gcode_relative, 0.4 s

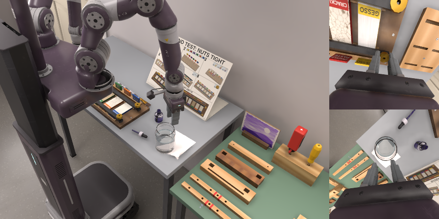R 242 -410 999, 0 0 -100, 43 90 0, 37. L 285 302 879, 0 0 -100, -3 100 0, 25. Base. Camera -405 -969 1828, 54 50 -68, 70 -72 2

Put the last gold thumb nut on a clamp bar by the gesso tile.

T2 G91 G1 X0.0 Y0.1 Z0.0 A-0.3 B-0.2 C0.0 S37.1
